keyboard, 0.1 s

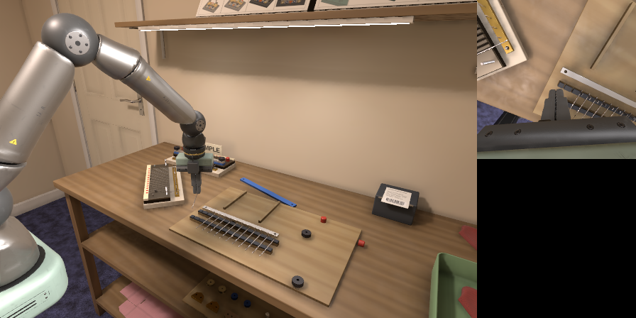R -135 447 821, 0 100 1, 100 0 -4, 1. Base. Camera 1343, 0 38 92, 100 0 0

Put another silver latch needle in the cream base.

> a14 r4 w8 q10 x1
